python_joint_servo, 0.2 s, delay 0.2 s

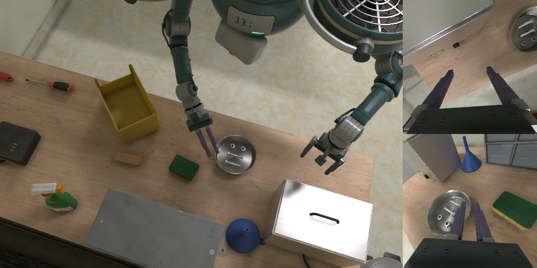R joints 1 14 -32 79 -128 24 -24, 358 -18 73, 57 59 -57, 50 -80 -32, 19. L joints 34 64 -52 97 -112 73 6, 325 312 157, 8 -7 -99, -35 -94 4, 80. Torso joints 729. Camera 800 71 1250, -39 -11 -92, -30 95 1
right.servo_j([0.018, 0.242, -0.551, 1.372, -2.234, 0.410, -0.416])
right.gripper.move(0.019)
left.servo_j([0.599, 1.112, -0.901, 1.685, -1.953, 1.276, 0.109])
left.gripper.move(0.080)
torso.move(0.729)

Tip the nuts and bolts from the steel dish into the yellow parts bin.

right.servo_j([0.200, 0.175, -0.774, 0.990, -1.711, 0.191, -0.832])
left.servo_j([0.598, 1.112, -0.901, 1.684, -1.953, 1.275, 0.108])
